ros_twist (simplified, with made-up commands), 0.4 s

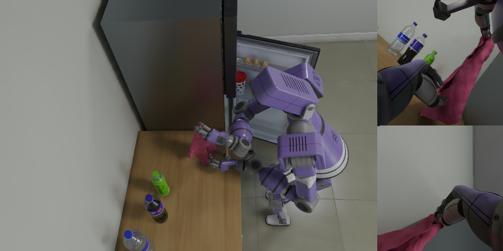R 502 68 1209, 82 -57 -5, 38 48 79, 0, tips 15 39 125, 21 51 126, 9 53 127, -13 47 122. L 442 75 974, 78 -60 -14, -62 -73 -29, 28, tips 15 -25 124, 21 -68 125, 4 -69 125, -13 -69 121. Camera 285 829 2410, 18 -53 -83, -98 -15 -12

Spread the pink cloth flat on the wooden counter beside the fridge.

right_twist: {linear: {x: 0.000, y: 0.000, z: 0.000}, angular: {x: 0.00, y: 0.00, z: 0.00}}
right_gripper: {position: 0.000}
right_thumb: {thumb_x: 0.000, thumb_y: 0.000, thumb_z: 0.000}
right_index: {index_x: 0.000, index_y: 0.000, index_z: 0.000}
right_middle: {middle_x: 0.000, middle_y: 0.000, middle_z: 0.000}
right_ring: {ring_x: 0.000, ring_y: 0.000, ring_z: 0.000}
left_twist: {linear: {x: 0.000, y: 0.000, z: 0.000}, angular: {x: 0.00, y: 0.00, z: 0.00}}
left_gripper: {position: 0.028}
left_thumb: {thumb_x: 0.000, thumb_y: 0.000, thumb_z: 0.000}
left_index: {index_x: 0.000, index_y: 0.000, index_z: 0.000}
left_middle: {middle_x: 0.000, middle_y: 0.000, middle_z: 0.000}
left_ring: {ring_x: 0.000, ring_y: 0.000, ring_z: 0.000}
